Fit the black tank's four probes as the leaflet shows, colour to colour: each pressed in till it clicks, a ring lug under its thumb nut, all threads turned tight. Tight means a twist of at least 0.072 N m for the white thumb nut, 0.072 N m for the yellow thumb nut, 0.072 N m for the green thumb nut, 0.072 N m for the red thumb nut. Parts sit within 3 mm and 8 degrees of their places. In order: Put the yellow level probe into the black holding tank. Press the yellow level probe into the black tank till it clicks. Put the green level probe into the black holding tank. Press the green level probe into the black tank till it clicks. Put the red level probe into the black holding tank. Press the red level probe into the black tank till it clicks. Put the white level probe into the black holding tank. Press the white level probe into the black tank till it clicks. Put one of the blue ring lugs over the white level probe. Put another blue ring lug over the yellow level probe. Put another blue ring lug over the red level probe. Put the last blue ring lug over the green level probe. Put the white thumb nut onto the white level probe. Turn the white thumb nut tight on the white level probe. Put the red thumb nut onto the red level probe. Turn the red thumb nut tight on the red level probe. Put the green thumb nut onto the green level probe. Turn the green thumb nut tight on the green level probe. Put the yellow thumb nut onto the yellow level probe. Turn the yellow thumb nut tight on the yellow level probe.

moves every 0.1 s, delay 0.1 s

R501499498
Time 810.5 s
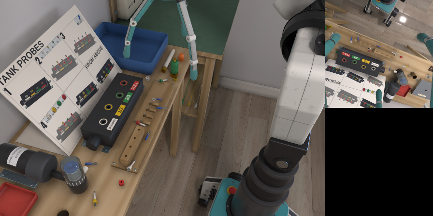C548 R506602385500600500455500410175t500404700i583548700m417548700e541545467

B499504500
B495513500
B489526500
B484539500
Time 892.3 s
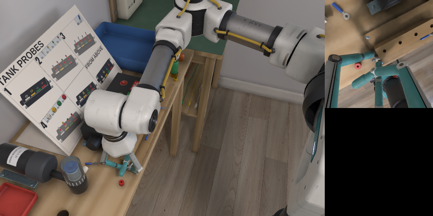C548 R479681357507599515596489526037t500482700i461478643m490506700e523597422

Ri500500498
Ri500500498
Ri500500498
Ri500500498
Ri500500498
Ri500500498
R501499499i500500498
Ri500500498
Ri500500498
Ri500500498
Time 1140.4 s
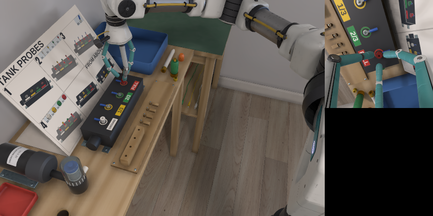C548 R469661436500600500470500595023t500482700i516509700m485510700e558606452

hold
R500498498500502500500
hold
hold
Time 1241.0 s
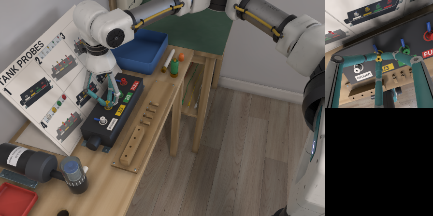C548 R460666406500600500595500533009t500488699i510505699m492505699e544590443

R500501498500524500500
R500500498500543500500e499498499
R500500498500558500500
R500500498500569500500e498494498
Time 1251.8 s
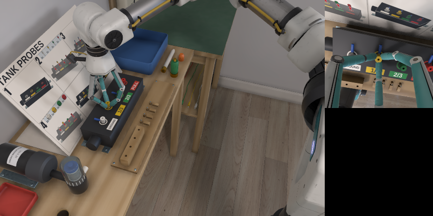C548 R459667407500600500555500583009t500488699i509506699m491505699e543577440

R500498498500431500500t500499500i501500500m500501500
R501498498500424500500t500499500i501500500m499501500e500510503
R501499499500422500500t500498500i502500500m499501500
R501499499500421500500t500497500i502500500m499501500
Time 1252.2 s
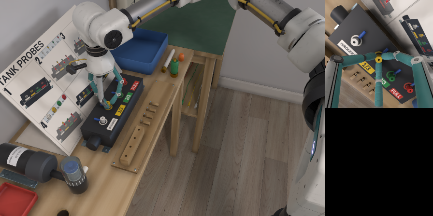C548 R459667406500600500479500598013t500487699i511507700m488506700e543579440

R501499499500421500500e500511503
R501499499500421500500t500499500
R501499499500421500500i502501500m498501500e500509502
R501500499500420500500
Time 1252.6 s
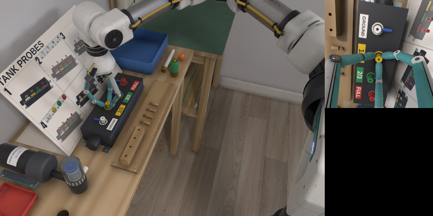C548 R459667406500600500411500546017t500485699i512507700m488507700e544582441

R500499499500420500500t500499501e501508502
R500499499500421500500
R500499498500421500500e500506501
R500499498500421500500
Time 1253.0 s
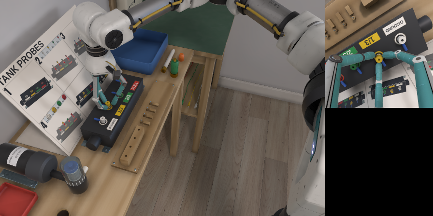C548 R459667406500600500409500459019t500484700i514508700m486508700e544585442

R501498499500421500500
R501498499501421500500e500507501
R501498499500421501500
R501499498500421500500e501504501
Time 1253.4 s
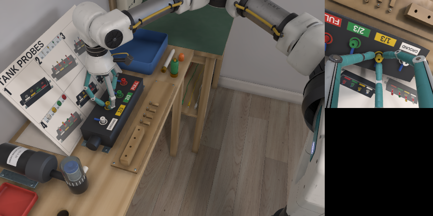C548 R459667406500600500474500404019t500484700i514508700m486508700e544587442

R501499499500421500500
R500499499500421500500
R500499499500421500500e501505501
R500499499500421500500
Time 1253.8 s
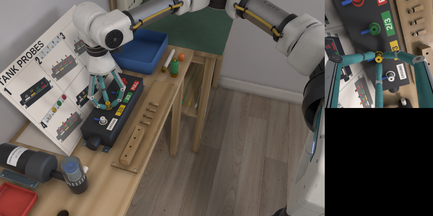C548 R459667406500600500558499419019t500484700i514508700m486508700e544589442

R500499499500420501500
R501499498500420501500e500506501
R501499499500421501500
R501498499501425500500
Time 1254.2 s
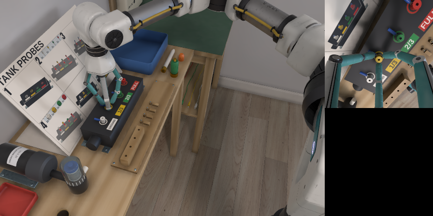C548 R459667406500600500600500494019t500484700i514508700m486508700e544590443

R501498498501446500500
R500499498500469500500
Re500499500
hold
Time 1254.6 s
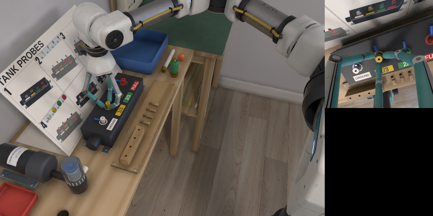C548 R459667406500600500591500541019t500484700i514508700m486508700e544591443

hold
hold
hold
Rt500506500i495497500m505497500
hold
